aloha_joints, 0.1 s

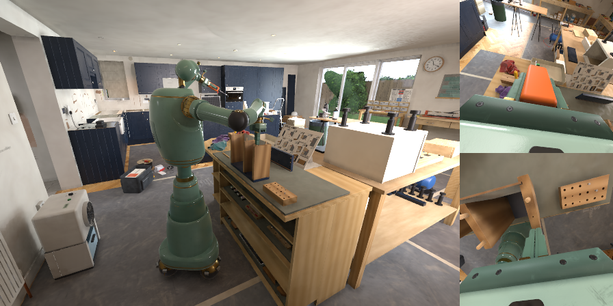R joints 67 73 -61 120 126 -120 87, 373 -350 1121, 1 0 -100, -2 -100 0, 0. L joints 26 87 23 110 108 -92 46, 440 495 1439, 88 2 -48, 1 -100 -2, 42. Torso joints 447. Base. Camera -253 -1272 1431, 41 85 -32, 90 -44 -1
[0.451, 1.511, 0.402, 1.916, 1.893, -1.600, 0.795, 0.38, 1.177, 1.274, -1.065, 2.094, 2.206, -2.094, 1.514, 0.00, 0.447, 0.000, 0.000, 0.000]

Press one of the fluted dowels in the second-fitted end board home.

[0.453, 1.508, 0.407, 1.918, 1.895, -1.608, 0.798, 0.29, 1.181, 1.276, -1.066, 2.098, 2.210, -2.098, 1.518, 0.05, 0.447, 0.000, 0.000, 0.000]
